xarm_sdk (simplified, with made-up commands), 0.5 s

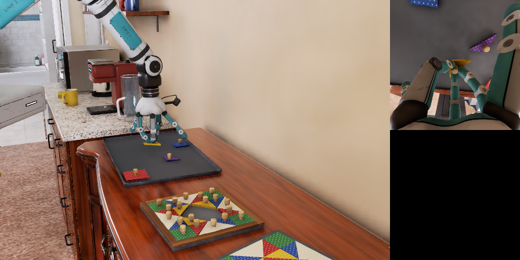R 432 415 69, 0 0 -100, -23 -97 0, 11, tips 0 -14 147, 108 -35 133, 8 10 147, -8 11 147, -106 -34 135. Camera 875 -911 499, -21 94 -28, 98 21 -1
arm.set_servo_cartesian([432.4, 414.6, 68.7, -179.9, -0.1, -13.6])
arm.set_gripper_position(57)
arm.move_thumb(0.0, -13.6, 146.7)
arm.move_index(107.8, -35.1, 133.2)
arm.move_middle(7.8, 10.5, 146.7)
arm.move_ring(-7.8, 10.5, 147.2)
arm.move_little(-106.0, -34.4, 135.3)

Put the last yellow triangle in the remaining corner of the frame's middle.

arm.set_servo_cartesian([480.5, 347.5, 85.5, -179.9, 0.0, 29.3])
arm.set_gripper_position(0)
arm.move_thumb(0.0, -10.6, 144.5)
arm.move_index(103.9, -34.4, 135.9)
arm.move_middle(6.0, 7.7, 144.8)
arm.move_ring(-5.7, 7.8, 145.0)
arm.move_little(-104.7, -34.2, 135.5)
